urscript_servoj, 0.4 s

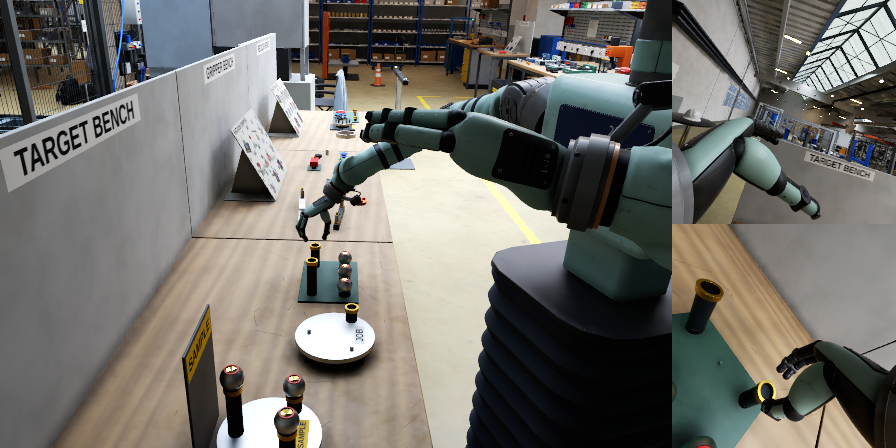R joints -9 75 -17 77 94 -30 -1, 347 -613 97, 0 0 -100, 99 -13 0, 38, tips 13 14 104, 20 64 105, 6 65 106. L joints 28 65 1 110 114 -39 53, 483 239 569, 19 -95 -23, -92 -10 -38, 81, tips 13 10 103, 18 -89 104, 3 -89 105. Torso joints 458. Base. Camera 677 619 672, -28 -88 -39, -96 29 2
servoj([-0.1484, 1.3104, -0.3000, 1.3377, 1.6341, -0.5169, -0.0259]) # right
rq_move(135) # right
set_thumb([0.013, 0.014, 0.104]) # right
set_index([0.020, 0.064, 0.105]) # right
set_middle([0.006, 0.065, 0.106]) # right
servoj([0.4910, 1.1271, 0.0148, 1.9202, 1.9894, -0.6848, 0.9225]) # left
rq_move(0) # left
set_thumb([0.013, 0.010, 0.103]) # left
set_index([0.018, -0.089, 0.104]) # left
set_middle([0.003, -0.089, 0.105]) # left
set_torso([0.458])
set_base([0.000, 0.000, 0.0000])

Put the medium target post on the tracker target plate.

servoj([-0.0944, 1.2023, -0.3258, 1.2284, 1.6277, -0.5010, -0.1342]) # right
rq_move(169) # right
set_thumb([0.013, 0.019, 0.104]) # right
set_index([0.020, 0.059, 0.105]) # right
set_middle([0.006, 0.057, 0.106]) # right
set_base([0.000, 0.000, 0.0003])
